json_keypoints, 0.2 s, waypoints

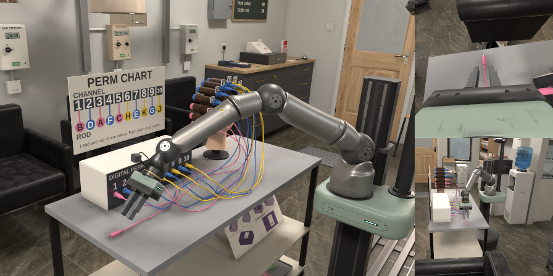R 724 -412 856, 70 -4 -71, -5 -100 0, 22. Base. Camera 1343 374 1429, -74 -59 -32, -64 77 4
{"arm": {"points": [640.0, -407.6, 940.8, 725.6, -391.3, 855.7, 723.3, -432.9, 855.6]}, "base": [0.0, 0.0, 0.000]}

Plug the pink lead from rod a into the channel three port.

{"arm": {"points": [662.7, -409.5, 929.4, 748.3, -392.8, 844.3, 746.2, -434.4, 844.3]}}
